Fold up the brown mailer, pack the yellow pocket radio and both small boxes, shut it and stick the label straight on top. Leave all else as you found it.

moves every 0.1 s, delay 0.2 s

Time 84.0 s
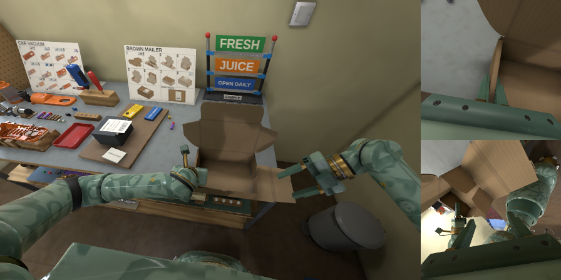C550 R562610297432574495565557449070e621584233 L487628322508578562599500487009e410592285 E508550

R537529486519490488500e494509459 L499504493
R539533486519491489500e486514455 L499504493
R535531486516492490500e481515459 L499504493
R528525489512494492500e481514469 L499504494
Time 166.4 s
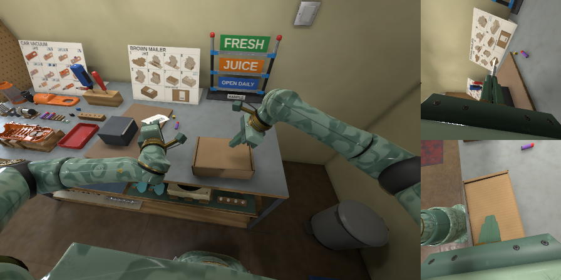C550 R520604335451587507509497600000e600566282 L455590348482519597504598482000e393576286 E508550

R515497509 L560506479498525500500e516497516
R516497509 L559506479498524499500e518495517
R516496509499500500500 L560506479498524500500e521494518
R515496509 L558506480499524500500e522492518
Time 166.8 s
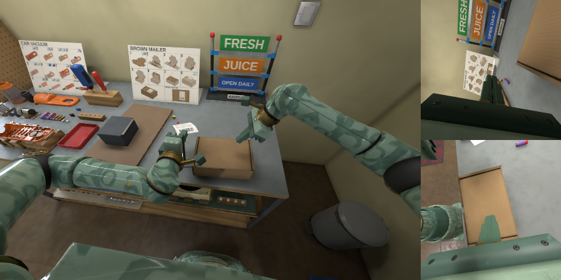C550 R527603339450587505508499600000e602564282 L482593339517522596496598479000e400576293 E508550

R513498507 L550505482499521500500e519492516
R510498505 L540504485498517500500e516492513
R505498503500500500500 L523502491499510500500e509494508
hold
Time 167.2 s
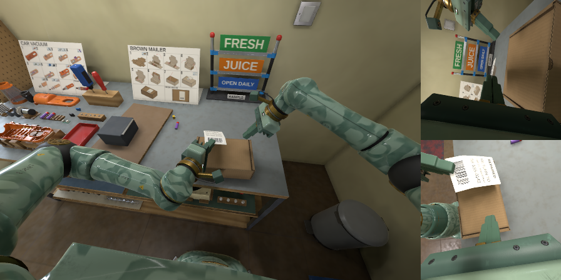C550 R533602342450587505508500600000e603563282 L503596331545523586489597480000e409574300 E508550

hold
L500499500500501500500
hold
hold
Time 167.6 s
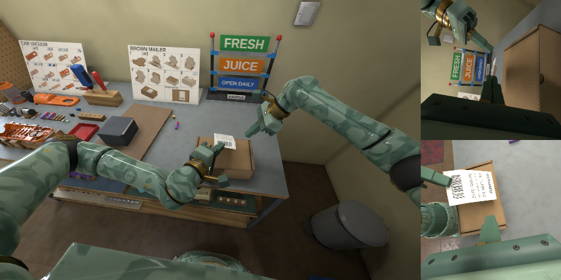C550 R535601344450587504508500600000e603562282 L511597328555524580487597480000e412572302 E508550

L500510499
L500519499
L499524497
L499526495
